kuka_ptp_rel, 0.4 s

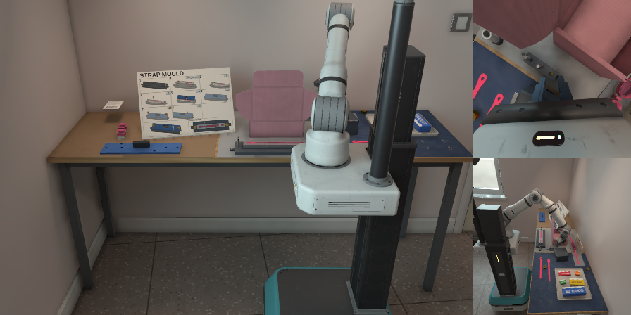R joints 102 46 94 15 56 -151, 1 -521 75, 26 21 -94, 64 -77 0, 24. Torso joints 490. Base. Camera 316 1377 839, 3 -89 -45, -100 -3 -1

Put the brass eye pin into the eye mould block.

PTP_REL {A1 -0.31, A2 1.69, A3 1.20, A4 0.39, A5 -2.83, A6 -0.48}
